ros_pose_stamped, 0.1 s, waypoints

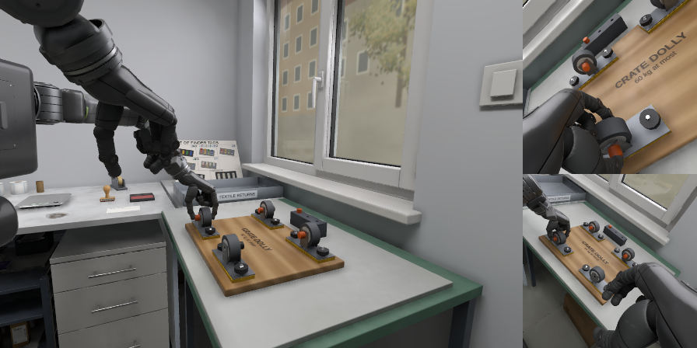R 428 -136 284, -20 24 -95, 65 76 6, 37, tips 15 21 124, 24 72 125, 6 73 125, -10 40 66, -22 39 59. L 434 280 81, 0 -1 -100, -91 -41 1, 24, tips 10 -21 124, 22 -76 127, 7 -44 67, -10 -40 59, -21 -40 54. Base. Camera 603 -522 335, 1 99 -15, 100 0 2
right_pose: {position: {x: 0.4275, y: -0.1357, z: 0.2841}, orientation: {x: -0.336, y: -0.928, z: -0.080, w: 0.136}}
right_gripper: {position: 0.0368}
right_thumb: {thumb_x: 0.0148, thumb_y: 0.0209, thumb_z: 0.1244}
right_index: {index_x: 0.0235, index_y: 0.0724, index_z: 0.1255}
right_middle: {middle_x: 0.0060, middle_y: 0.0729, middle_z: 0.1249}
right_ring: {ring_x: -0.0096, ring_y: 0.0402, ring_z: 0.0657}
right_little: {little_x: -0.0216, little_y: 0.0393, little_z: 0.0590}
left_pose: {position: {x: 0.4338, y: 0.2796, z: 0.0812}, orientation: {x: 0.841, y: -0.541, z: 0.000, w: 0.004}}
left_gripper: {position: 0.0241}
left_thumb: {thumb_x: 0.0100, thumb_y: -0.0206, thumb_z: 0.1238}
left_index: {index_x: 0.0215, index_y: -0.0755, index_z: 0.1269}
left_middle: {middle_x: 0.0066, middle_y: -0.0440, middle_z: 0.0672}
left_ring: {ring_x: -0.0097, ring_y: -0.0400, ring_z: 0.0593}
left_little: {little_x: -0.0212, little_y: -0.0401, little_z: 0.0538}
base: {forward: 0.0000, left: 0.0000, turn_left: 0.000}

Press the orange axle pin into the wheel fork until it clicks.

right_pose: {position: {x: 0.4272, y: -0.1349, z: 0.2846}, orientation: {x: -0.339, y: -0.928, z: -0.077, w: 0.132}}
right_gripper: {position: 0.0367}
right_thumb: {thumb_x: 0.0144, thumb_y: 0.0209, thumb_z: 0.1242}
right_index: {index_x: 0.0247, index_y: 0.0714, index_z: 0.1251}
right_middle: {middle_x: 0.0061, middle_y: 0.0722, middle_z: 0.1250}
right_little: {little_x: -0.0213, little_y: 0.0393, little_z: 0.0587}
left_pose: {position: {x: 0.4350, y: 0.2864, z: 0.0815}, orientation: {x: 0.845, y: -0.535, z: 0.002, w: 0.001}}
left_gripper: {position: 0.0095}
left_thumb: {thumb_x: 0.0160, thumb_y: -0.0176, thumb_z: 0.1248}
left_index: {index_x: 0.0145, index_y: -0.0755, index_z: 0.1249}
left_middle: {middle_x: 0.0066, middle_y: -0.0440, middle_z: 0.0732}
left_ring: {ring_x: -0.0097, ring_y: -0.0400, ring_z: 0.0643}
left_little: {little_x: -0.0212, little_y: -0.0391, little_z: 0.0588}
base: {forward: 0.0000, left: 0.0002, turn_left: 0.001}
